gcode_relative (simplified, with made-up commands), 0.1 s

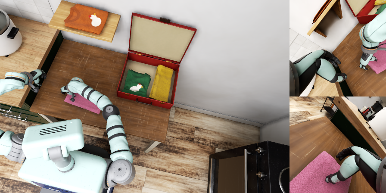R 477 243 815, -1 -7 -100, 8 99 -7, 62, tips 12 2 105, 18 76 106, 3 77 105. L 438 324 1043, 1 0 -100, -100 0 -1, 32, tips 13 -17 104, 18 -62 105, 3 -61 105. Base. Camera 75 -221 2036, 40 -2 -92, 23 -96 12

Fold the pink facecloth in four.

T1 G91 G1 X-0.2 Y-0.3 Z-1.0 A0.0 B0.0 C0.0 S61.6
T2 G91 G1 X0.0 Y0.0 Z0.0 A0.0 B0.0 C0.0 S32.0
